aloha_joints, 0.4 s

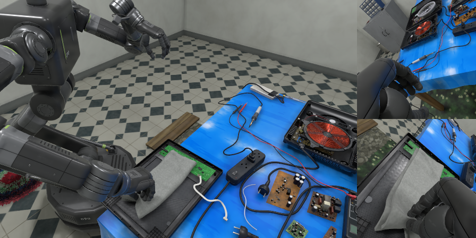R joints 20 98 -53 93 149 -37 -88, 347 -503 49, 1 1 -100, 70 71 1, 1, tips 15 36 125, 21 52 126, 4 52 126, -13 47 122, -28 49 109. L joints 64 7 -47 124 27 -114 48, 435 -22 281, 16 -7 -99, -93 33 -17, 28, tips 15 -25 124, 21 -68 125, 4 -68 125, -12 -69 122, -28 -71 109. Torso joints 222. Camera 428 -914 667, 8 77 -63, 99 -10 0
[1.123, 0.127, -0.818, 2.170, 0.467, -1.991, 0.831, 0.30, 0.015, -0.025, 0.124, 0.021, -0.068, 0.125, 0.004, -0.068, 0.125, -0.012, -0.069, 0.122, -0.028, -0.071, 0.109, 0.357, 1.717, -0.921, 1.628, 2.605, -0.637, -1.539, 0.01, 0.015, 0.036, 0.125, 0.021, 0.052, 0.126, 0.004, 0.052, 0.126, -0.013, 0.047, 0.122, -0.028, 0.049, 0.109, 0.222]

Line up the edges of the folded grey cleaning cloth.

[1.122, 0.127, -0.818, 2.170, 0.467, -1.991, 0.831, 0.30, 0.015, -0.025, 0.124, 0.021, -0.068, 0.125, 0.004, -0.069, 0.125, -0.012, -0.068, 0.122, -0.028, -0.070, 0.110, 0.359, 1.721, -0.920, 1.628, 2.607, -0.643, -1.539, 0.00, 0.017, 0.059, 0.117, 0.020, 0.039, 0.121, 0.005, 0.046, 0.123, -0.013, 0.047, 0.122, -0.028, 0.049, 0.109, 0.222]
